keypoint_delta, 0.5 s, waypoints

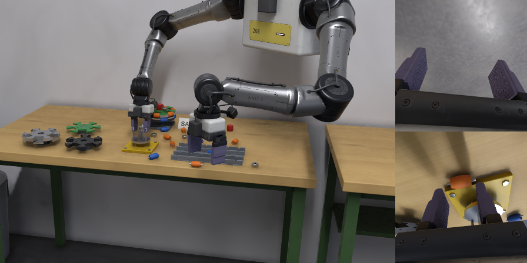R -223 589 1843, -4 99 -12, 96 0 -29, 43. L 33 435 1162, 0 100 0, 57 0 -82, 94. Base. Camera 645, 1 31 95, 100 -2 0

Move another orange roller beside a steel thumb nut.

R497529485507501529508502531 L500500500 B500500500
